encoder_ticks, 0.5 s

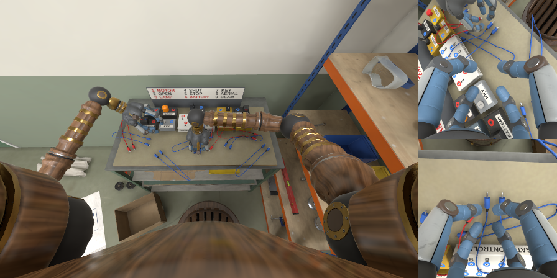R joints 23 58 -101 102 56 -87 37, 526 59 95, 0 0 -100, 68 73 0, 33, tips 0 -27 179, 27 0 179, 0 26 179, -27 0 179. L joints 79 51 -86 103 90 -88 24, 587 296 227, -1 -64 -77, -100 -3 4, 58, tips 0 39 179, 39 0 179, 0 -39 179, -39 0 179. Torso joints 571. Base. Head 0 60. Camera 104 3 918, 50 0 -87, 0 -100 0
2306,2704,896,3211,2683,1056,2464,33,0,-27,179,27,0,179,0,26,179,-27,0,179,2948,2627,1072,3224,3069,1050,2325,58,0,39,179,39,0,179,0,-39,179,-39,0,179,571,0,0,2048,2048,2731

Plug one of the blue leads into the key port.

2305,2704,896,3211,2683,1056,2465,33,0,-27,179,27,0,179,0,27,179,-27,0,179,2893,2568,1088,3202,3049,1082,2305,58,0,39,179,39,0,179,0,-39,179,-39,0,179,571,0,0,2048,2049,2731
